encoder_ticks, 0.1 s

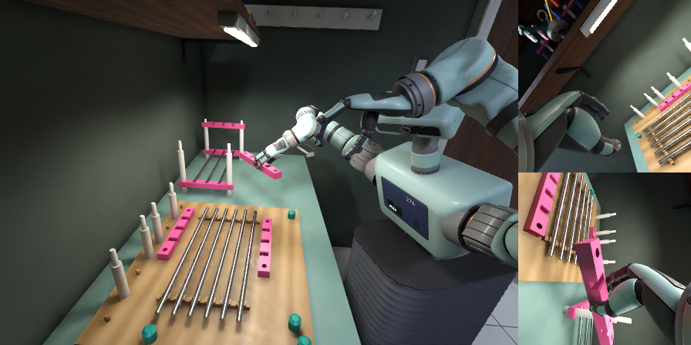R joints 122 90 -73 134 94 -101 70, 551 -250 173, 33 -49 -81, 90 43 11, 25, tips 13 24 106, 19 62 108, 2 62 109. L joints 143 82 -63 111 115 -101 86, 537 170 386, 41 -8 -91, -89 16 -42, 43, tips 9 -11 104, 18 -67 106, 4 -67 105. Torso joints 71. Base. Camera 745 517 512, -21 -88 -42, -98 21 4
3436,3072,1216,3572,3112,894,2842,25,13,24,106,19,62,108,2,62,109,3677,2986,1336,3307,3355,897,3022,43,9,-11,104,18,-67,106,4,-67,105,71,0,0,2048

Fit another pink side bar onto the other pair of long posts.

3433,3105,1236,3558,3121,936,2768,10,14,38,103,18,56,106,2,54,107,3678,2986,1336,3308,3356,897,3023,43,9,-11,104,18,-66,106,3,-66,106,71,0,0,2048
